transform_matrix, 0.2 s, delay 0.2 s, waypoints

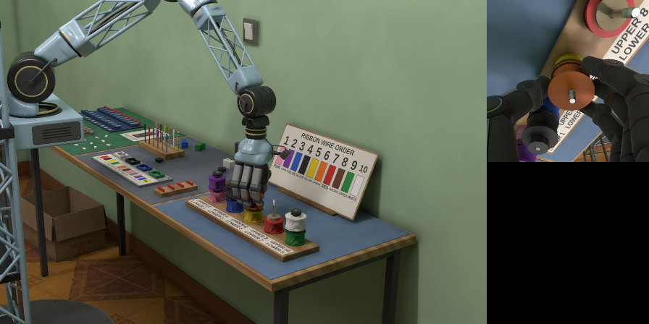R 570 -444 91, -1 -2 -100, -83 -55 2, 47, tips 0 -32 175, 30 24 176, 0 38 178, -30 25 176. Base. Camera -384 -2140 821, 45 84 -31, 88 -47 1
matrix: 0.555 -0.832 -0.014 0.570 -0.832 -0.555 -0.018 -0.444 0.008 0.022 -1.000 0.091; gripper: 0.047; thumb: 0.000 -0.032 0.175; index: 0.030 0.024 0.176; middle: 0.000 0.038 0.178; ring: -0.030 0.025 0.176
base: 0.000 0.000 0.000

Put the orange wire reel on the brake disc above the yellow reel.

matrix: 0.555 -0.832 -0.013 0.570 -0.832 -0.555 -0.018 -0.444 0.008 0.021 -1.000 0.091; gripper: 0.033; thumb: 0.000 -0.033 0.175; middle: 0.000 0.039 0.178; ring: -0.030 0.026 0.176
base: 0.000 0.000 0.001
